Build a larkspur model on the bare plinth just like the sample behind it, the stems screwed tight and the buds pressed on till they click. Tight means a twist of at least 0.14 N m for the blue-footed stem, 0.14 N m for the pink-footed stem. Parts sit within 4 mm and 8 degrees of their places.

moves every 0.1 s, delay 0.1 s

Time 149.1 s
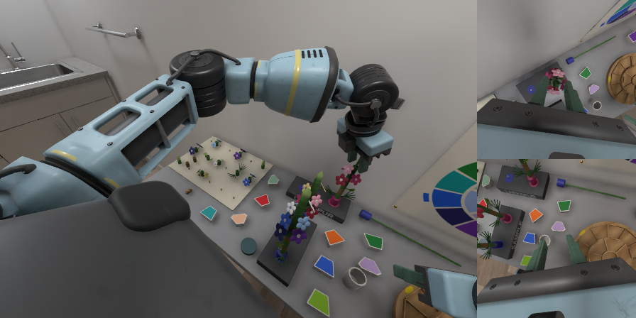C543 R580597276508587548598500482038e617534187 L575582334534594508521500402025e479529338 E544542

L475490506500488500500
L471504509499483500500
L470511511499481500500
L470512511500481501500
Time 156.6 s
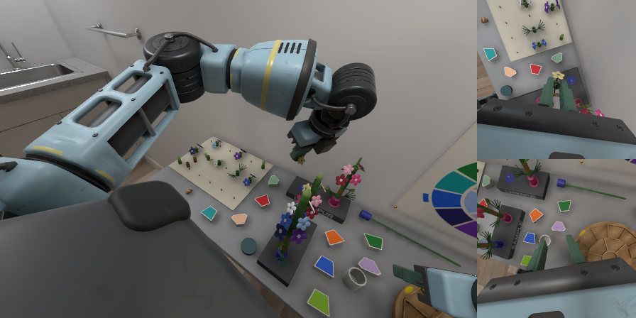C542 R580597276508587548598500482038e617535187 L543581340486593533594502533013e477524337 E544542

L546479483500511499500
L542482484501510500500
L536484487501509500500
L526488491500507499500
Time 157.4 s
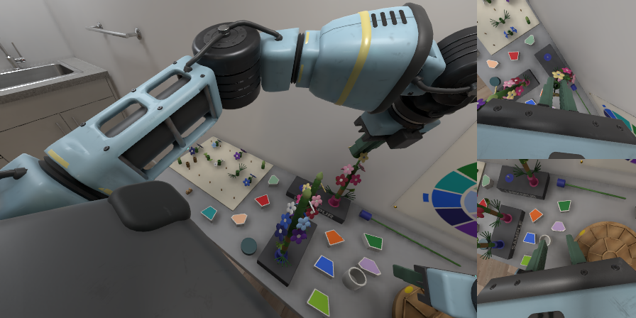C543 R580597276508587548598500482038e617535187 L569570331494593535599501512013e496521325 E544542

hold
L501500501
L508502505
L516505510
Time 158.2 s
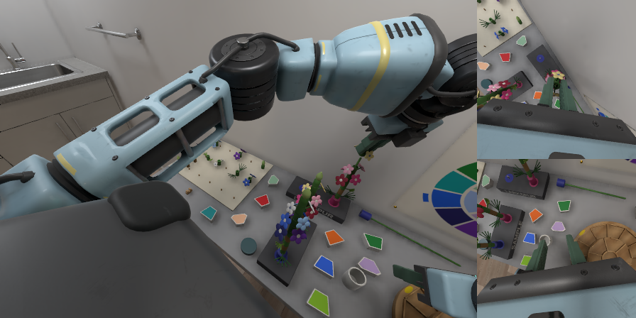C543 R580597276508587548598500482038e617535187 L576573336494594535599502511013e502524321 E544542

L500511500
L500512500
L500511501
L500511501
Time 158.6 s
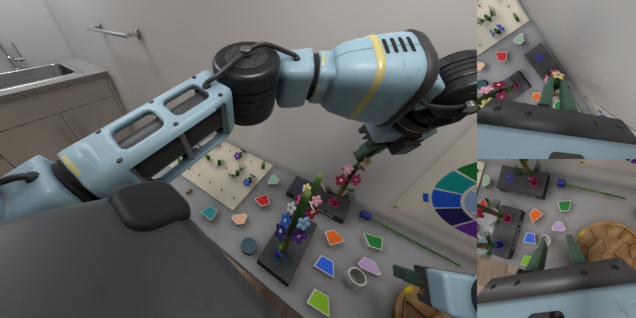C543 R580597276508587548598500482038e617535187 L576578336495593535599501511013e502527321 E544542

L500511500
L500510500
L500506500
hold
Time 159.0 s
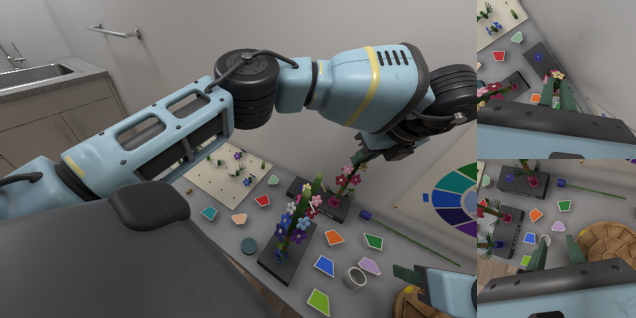C543 R580597276508587548598500482038e617535187 L576582336495593535599501511013e502529322 E544542

hold
L500500500500500500514
hold
hold
hold
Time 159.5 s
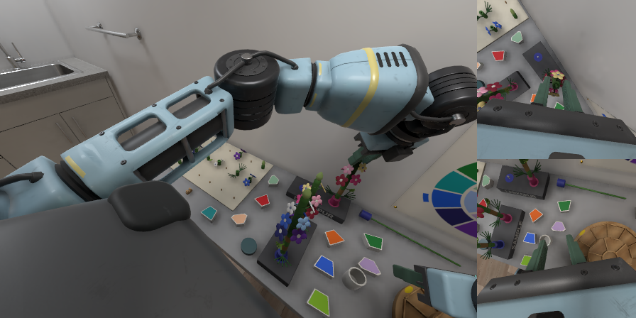C543 R580597276508587548598500482038e617535187 L576582336495593535599501511027e502529322 E544542

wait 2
R502502503498504502500 L500491496
R503504506496509505500 L501482493
R504505508495513507500 L500475491501503499500
R505506509494515507500 L499475491502507499500
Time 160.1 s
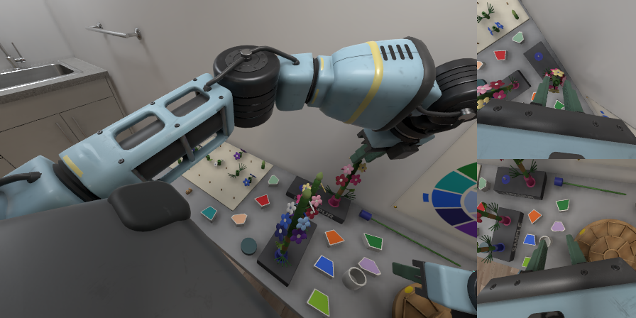C543 R581598278508589544596504474038e617535190 L576577334495593535599501510027e501525321 E544542

R506506510493516508500 L497480495503512498500
R505507510493516508500 L495489498504516498500
R505507510493516508500 L494494501505518498500
R505506510493516508500 L494495501505518498500e480493513
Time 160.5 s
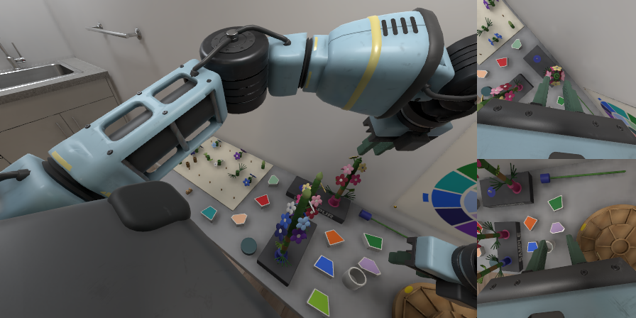C543 R583601282506594533586511451038e615537198 L575570332505591540600498491027e495521325 E544542

R505506510493516508500 L494495500505518497500e480491512
R505506510493516508500 L495495500505518497500e478495513
R505506510494516507500 L495494500505518497500e480497512
R504507510493516507500 L494496500505518498500
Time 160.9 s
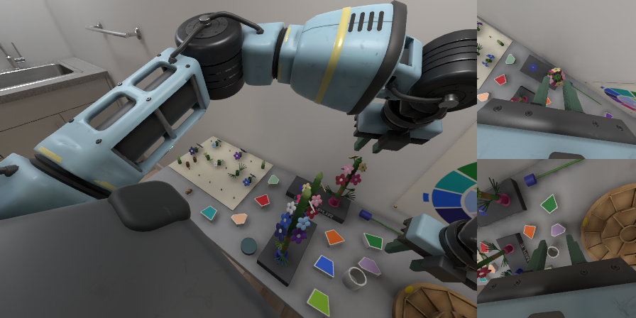C542 R585603286501598521570515430038e613538205 L572567332521588544593496464027e486518331 E544542

R504506510493516508500 L494495499505518498500
R504505511494516508500 L494494499505518498500
R505506511494516508500 L495494499504518497500
R504506511494516508500 L495495498504518497500
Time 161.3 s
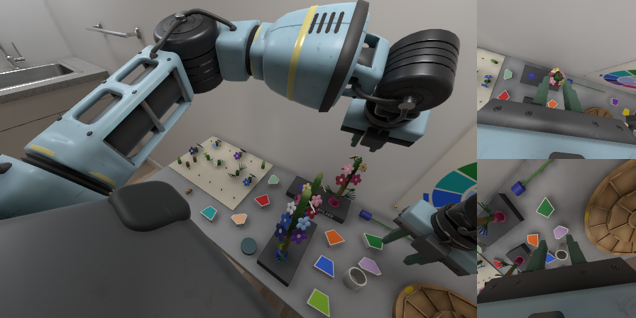C543 R586606291493599512549514414038e610541211 L570565331536583542579497439027e476518336 E544542

R504506511496516509500 L494495499504518497500
R504506512497517509500e495505510 L494495498504518497500
R504506513498517509500 L495495498503519496500
R504506514499516509500 L494495497503519496500
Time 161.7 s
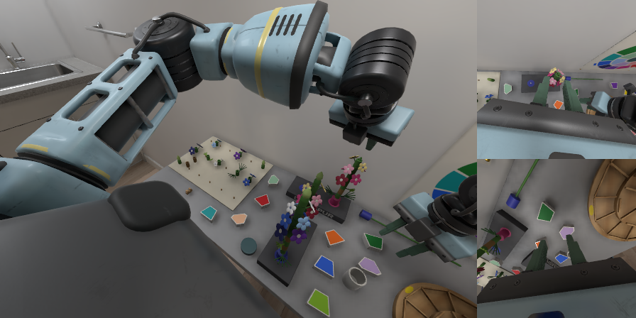C543 R588609296482598508525513404038e608544216 L567563331551579535560497420027e466520340 E544542

R504506514500516510500 L494494497502518496500e474505508
R504505514501516510500 L494494497502518495500e474506507
R505505514503516510500 L494495497501518495500e475507506
R505506514504516510500 L494496497501518495500
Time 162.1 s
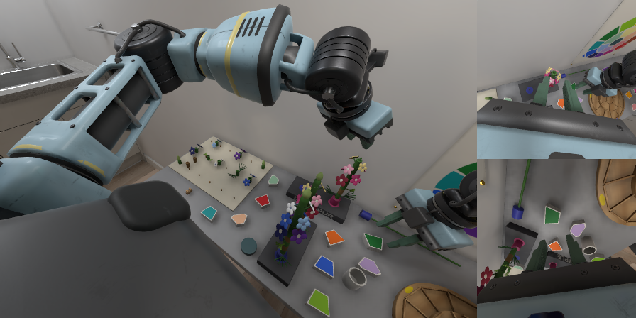C542 R590612302471595514499514401038e607549218 L565560329564574522535497406027e455523343 E544542

R505505515505516509500 L494493496500519494500
R505504515505516509500 L493494496500519494500
R505505515505516510500 L493494497500518494500
R506505515505516510500 L493494496499518494500
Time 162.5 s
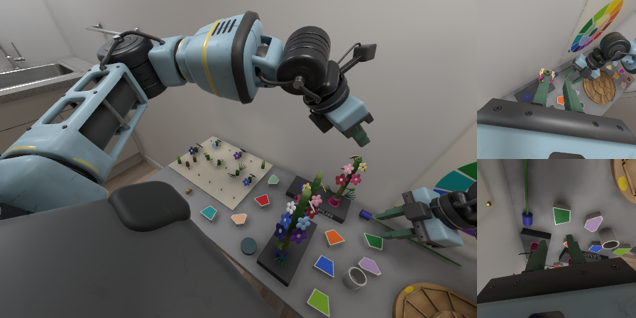C543 R592613307463589526476518405038e607553217 L562558328572569505511495401027e448527344 E544542

R505504515506516509500 L493495496499518495500
R505504515506516509500 L493494496500518495500
R505504515505516509500 L492494495500519494500
R506505515505516510500 L492495496499519494500
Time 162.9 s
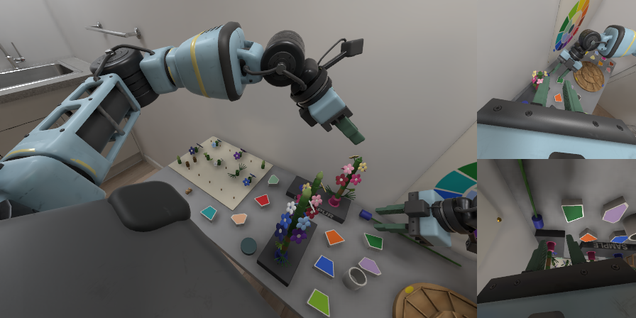C543 R594616315460580544448520417038e607560215 L559555326576562481480495402027e441534346 E544542

R506504516506516510500 L491495496499518494500
R507505515505516509500 L492494496500518494500
R506504514505516509500 L492494496500518495500
R506503513505514509500 L492495496500517495500
